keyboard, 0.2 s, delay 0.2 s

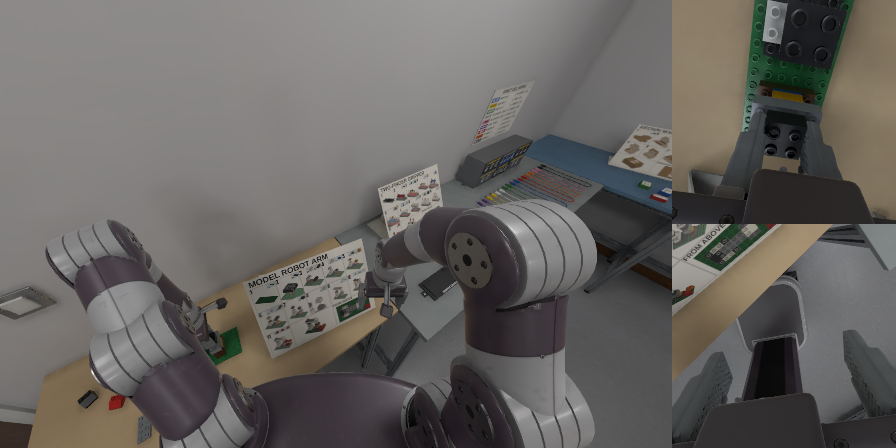R 124 601 303, 0 100 0, 100 0 1, 94. L -409 766 264, 0 100 0, -48 0 88, 31. Base. Camera 868, 0 69 72, 100 0 0

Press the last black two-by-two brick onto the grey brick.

L> d1 f3 w1 x8
